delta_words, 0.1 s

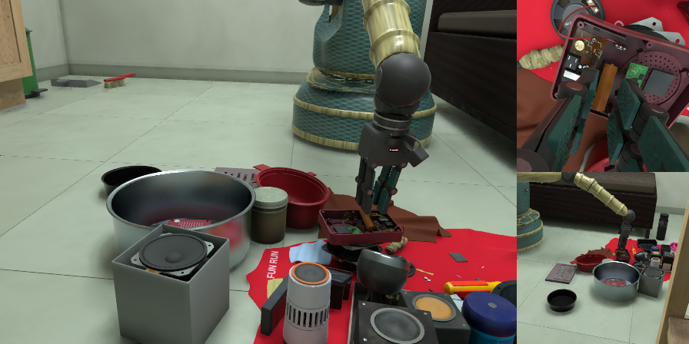R 225 318 709, -6 99 13, -98 -3 -19, 21. Camera 449, 1 35 94, 100 -2 0

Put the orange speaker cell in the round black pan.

R left 1 down 18 near 1 tipaway 0
